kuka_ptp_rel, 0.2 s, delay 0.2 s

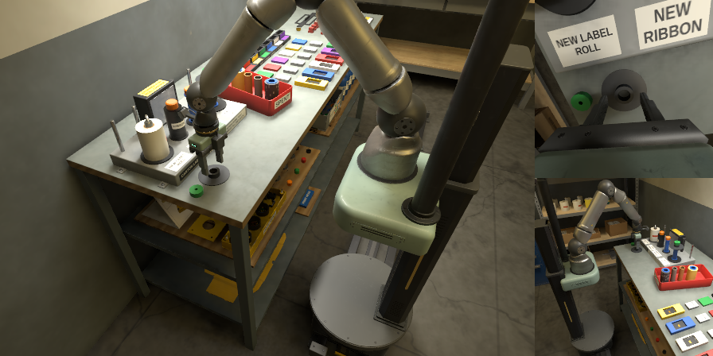R joints -18 34 3 107 -3 39 31, 507 180 902, 0 0 -100, -12 -99 0, 58. Torso joints 536. Base. Camera 24 815 1546, 32 -67 -67, -91 -42 -1

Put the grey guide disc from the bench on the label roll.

PTP_REL {A1 -0.03, A2 1.56, A3 -0.14, A4 0.07, A5 -0.11, A6 -1.64, A7 0.01}
